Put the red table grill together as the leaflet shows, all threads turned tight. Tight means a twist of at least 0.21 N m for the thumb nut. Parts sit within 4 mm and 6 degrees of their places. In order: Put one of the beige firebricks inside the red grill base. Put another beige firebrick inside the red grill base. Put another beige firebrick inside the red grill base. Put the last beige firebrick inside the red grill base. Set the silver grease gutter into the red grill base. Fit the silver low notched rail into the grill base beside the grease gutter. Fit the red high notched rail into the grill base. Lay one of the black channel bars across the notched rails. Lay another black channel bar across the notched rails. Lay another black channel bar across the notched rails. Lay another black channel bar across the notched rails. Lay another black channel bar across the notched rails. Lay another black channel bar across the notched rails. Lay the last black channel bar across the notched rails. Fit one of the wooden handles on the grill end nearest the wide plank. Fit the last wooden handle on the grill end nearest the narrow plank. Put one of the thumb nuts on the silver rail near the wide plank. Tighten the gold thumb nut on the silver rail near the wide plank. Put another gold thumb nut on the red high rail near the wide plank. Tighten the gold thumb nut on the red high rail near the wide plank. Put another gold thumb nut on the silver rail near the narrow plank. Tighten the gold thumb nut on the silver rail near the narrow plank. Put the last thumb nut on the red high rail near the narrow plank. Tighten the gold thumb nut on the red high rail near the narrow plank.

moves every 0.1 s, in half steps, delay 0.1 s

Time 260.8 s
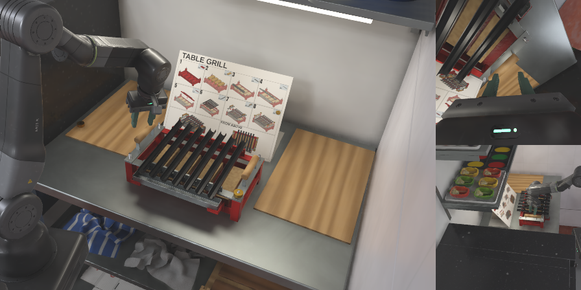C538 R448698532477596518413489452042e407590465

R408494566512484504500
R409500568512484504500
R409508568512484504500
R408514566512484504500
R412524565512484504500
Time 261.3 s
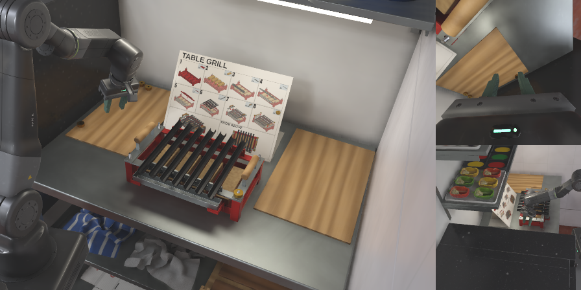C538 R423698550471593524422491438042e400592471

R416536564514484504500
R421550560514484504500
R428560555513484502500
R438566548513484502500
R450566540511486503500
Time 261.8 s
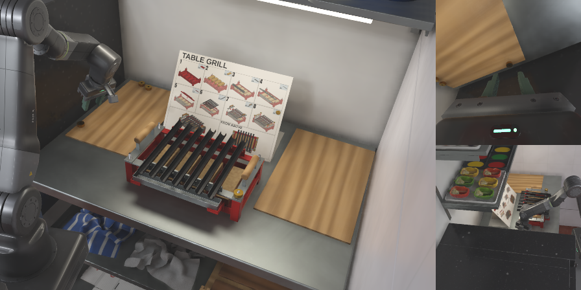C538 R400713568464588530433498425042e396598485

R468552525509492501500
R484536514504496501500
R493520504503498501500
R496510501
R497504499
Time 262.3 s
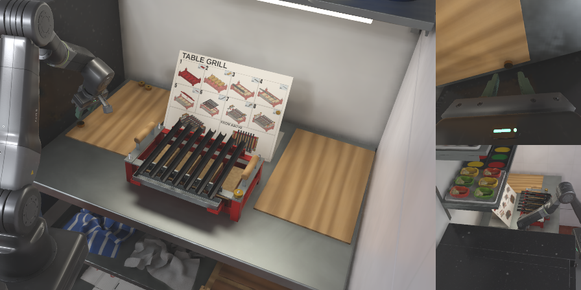C538 R395722572461587532437500422042e396603493

hold
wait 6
R501500497
hold
hold
hold
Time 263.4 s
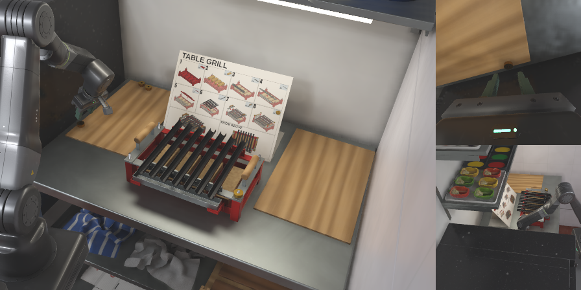C538 R395723572461587532437500423042e396603493

R489520506
R477544514
R473556519
R475552519
R481538513
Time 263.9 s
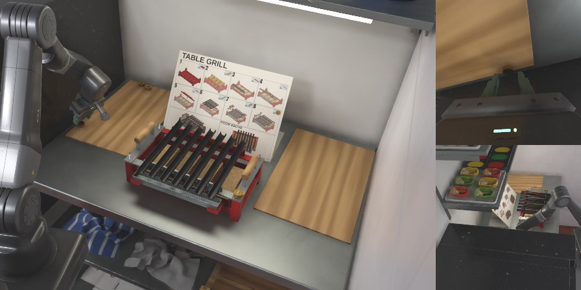C538 R390733576461587531437500422042e394609501

R488522508
R494510502
R498506501
hold
hold
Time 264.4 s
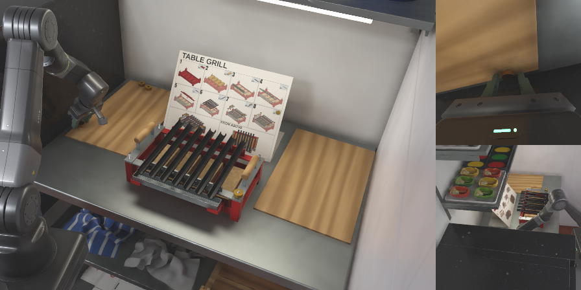C538 R388737578461587532437500423042e393612504

R499498498500500500460
R499500498500500500460
R499500498500500500460
R499500498500500500469
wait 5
R499468498500502500500
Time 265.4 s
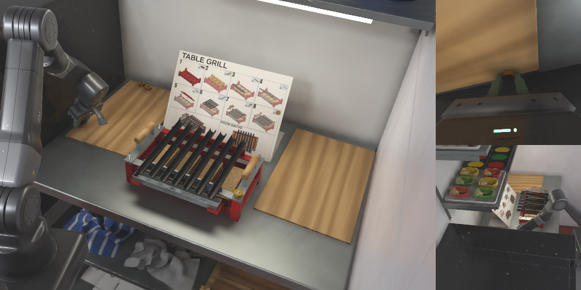C538 R388737578461587532437500423026e393612504

R501436497499504498500
R515408493497512497500
R530400488492522496500
R552406479491526497500
R572420470492528496500
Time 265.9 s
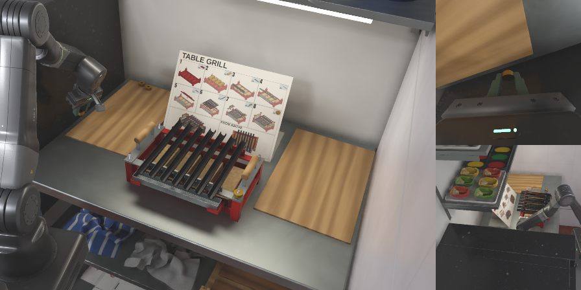C538 R393718576467589532428499430026e393601489

R589438464492528496500
R596452460494526496500
R602468458494526496500
R604476457495528497500
R606484457495528497500
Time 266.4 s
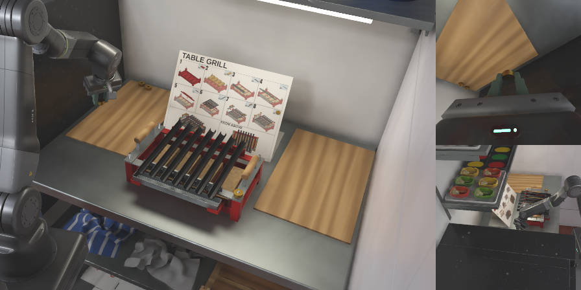C538 R418704566478591534413497451026e399594477

R605488455496528495500
R605490455496528495500
R605490455497528497500
R608490456499528496500
R608488456499528496500
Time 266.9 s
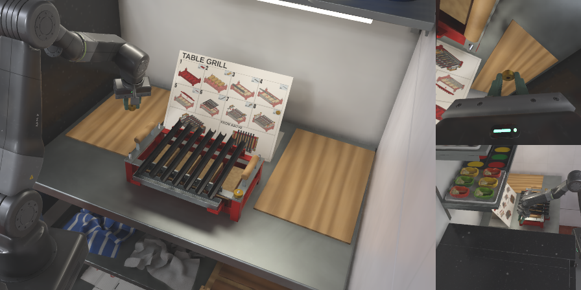C538 R447701554489593535403498476026e408593472

R606488457499528496500
R605490455501528496500
R605490455501528496500
R605488455501528497500
R604490457503528497500
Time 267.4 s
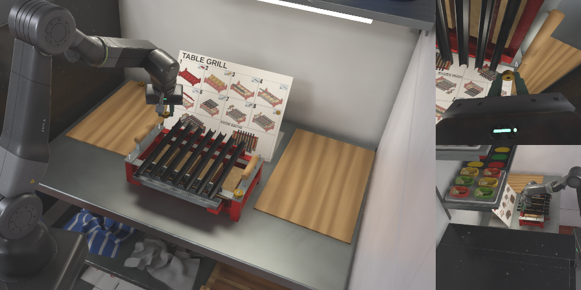C538 R476699543501593537400501502026e417595469

R606490457503528495500
R605488455503528495500
R603488456503528497500
R603488456506528498500
R606490457505528496500
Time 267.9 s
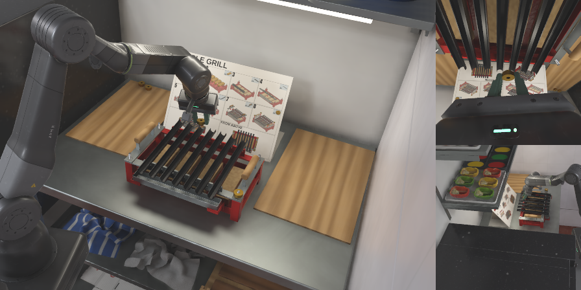C538 R508696530514592538405502530026e428598467

R605492455507526496500
R603496456507526496500
R603504456508528498500
R600516459508528498500
R589532462509526497500
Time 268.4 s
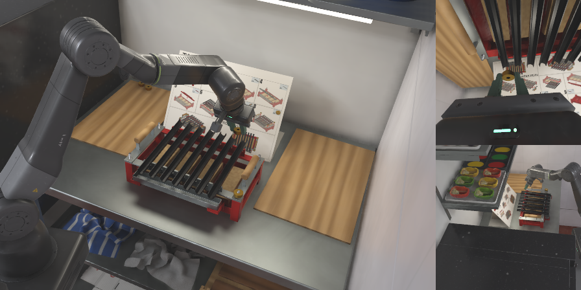C538 R534696520524589538414502551026e443606466

R570546471508522498500
R541546482506516498500
R513534494503508497500
R499520496501504497500
R496510499
